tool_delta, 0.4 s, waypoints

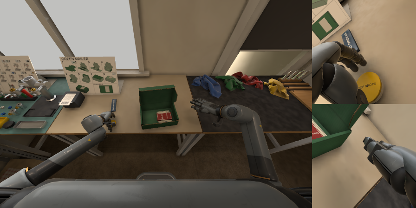R 282 555 347, -3 99 10, -42 -10 90, 28, tips 58 103 74, 33 143 97, 6 152 102, -22 144 97. L -305 643 338, 0 100 0, 14 0 -99, 87, tips 17 5 124, 28 -98 125, 6 -99 125, -17 -98 121. Base. Head 0 52. Camera 1468, 0 79 62, 100 0 0

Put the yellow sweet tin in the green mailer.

R500500500500500500500t500500500i500500500m500500500r500499501 L500500513500500500499t500500500i500500500m500500500r500500500 B500500500 E500500
